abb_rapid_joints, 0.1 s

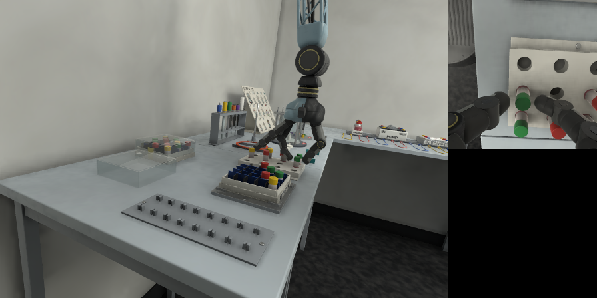R joints 20 65 -3 124 -15 -9 -7, 460 -166 58, -1 0 -100, 100 1 -1, 30, tips 0 -27 176, 30 125 157, 0 26 178, -30 125 157. Torso joints 787. Camera 352 608 235, 41 -88 -23, -89 -44 9
MoveAbsJ [19.9,65.5,-2.6,124.3,-14.9,-9.4,-6.6], vmax, fine, tool0;
g_MoveTo 29.7;
Set_thumb [0.0,-27.4,175.7];
Set_index [30.3,124.6,157.0];
Set_middle [0.0,25.6,177.8];
Set_ring [-30.3,124.9,156.8];
Set_torso [787.5];

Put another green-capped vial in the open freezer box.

g_MoveTo 20.9;
Set_thumb [0.0,-22.4,175.7];
Set_index [30.3,126.7,155.0];
Set_middle [0.0,20.6,176.8];
Set_ring [-30.3,126.9,154.8];
